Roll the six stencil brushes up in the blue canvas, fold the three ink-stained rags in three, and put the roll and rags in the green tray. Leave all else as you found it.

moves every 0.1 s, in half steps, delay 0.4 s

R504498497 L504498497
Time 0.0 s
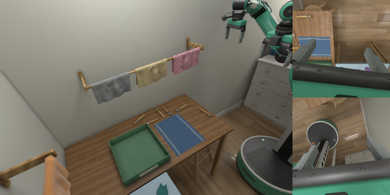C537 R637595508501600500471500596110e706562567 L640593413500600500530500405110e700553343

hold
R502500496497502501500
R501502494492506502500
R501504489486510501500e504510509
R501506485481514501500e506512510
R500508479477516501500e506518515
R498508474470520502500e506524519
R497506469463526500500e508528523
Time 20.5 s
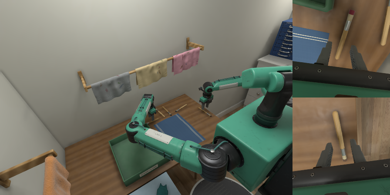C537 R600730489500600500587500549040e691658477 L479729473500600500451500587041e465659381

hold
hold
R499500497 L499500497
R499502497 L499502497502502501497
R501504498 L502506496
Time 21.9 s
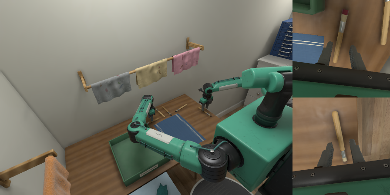C537 R600733489500600500587500549037e691659477 L479732473500600500455500589038e466661382

R500508496 L502508496500502500500
R501508498 L502506496
R501506498e492498502 L501506498
R499506497 L501506498
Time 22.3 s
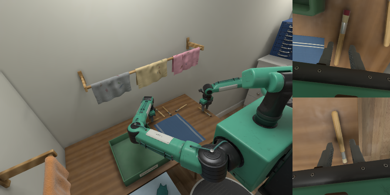C537 R600735489500600500587500549037e691660476 L479735472500600500456500590035e466663382

R498506499 L501506498
R501506498 L499508497
R501504498 L501506498
R501504498 L502506496
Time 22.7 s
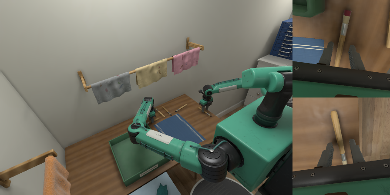C537 R600737489500600500587500549037e690660476 L479737472500600500456500590035e466663382

R501506498 L502506496
R501506498 L499506497
R499506497 L499504497
R499506497 L501504498
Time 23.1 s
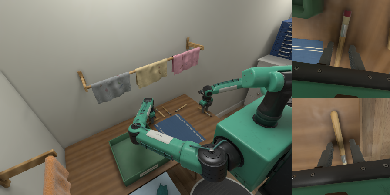C537 R600739489500600500587500549037e690661476 L479739472500600500456500590035e466664382

R501506498 L501506498
R501506498 L501506498
R501496498 L501498498
hold
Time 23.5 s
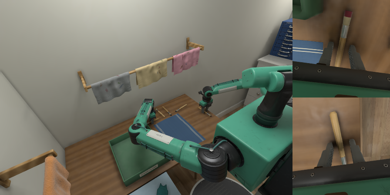C537 R600741489500600500587500549037e690662476 L479741472500600500456500590035e467665382

hold
R499498497
hold
hold
